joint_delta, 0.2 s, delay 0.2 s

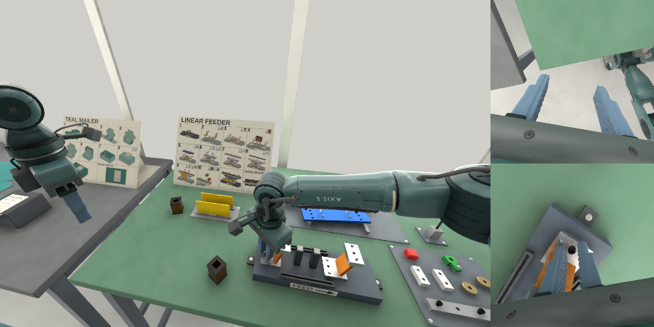R joints 92 9 -105 90 -88 75 -58, 427 24 57, 0 -1 -100, 67 74 -1, 15. L joints 119 90 -99 118 100 -108 5, 327 413 235, 1 0 -100, -43 -90 0, 58. Torso joints 383. Base. Head 11 31. Camera 117 18 514, 84 17 -52, 20 -98 0

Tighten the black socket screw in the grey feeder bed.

R499499501496504502495485 B500500500
